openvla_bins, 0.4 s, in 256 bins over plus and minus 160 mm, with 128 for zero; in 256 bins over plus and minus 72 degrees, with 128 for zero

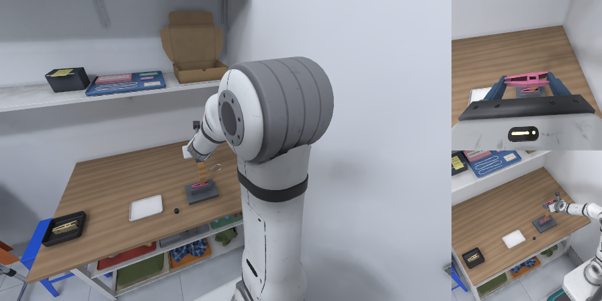R -126 8 760, -23 9 97, 95 -19 24, 84. Base. Camera 768, 0 -79 -61

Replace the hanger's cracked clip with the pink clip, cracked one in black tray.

123 124 147 128 128 128 173 128 128 128
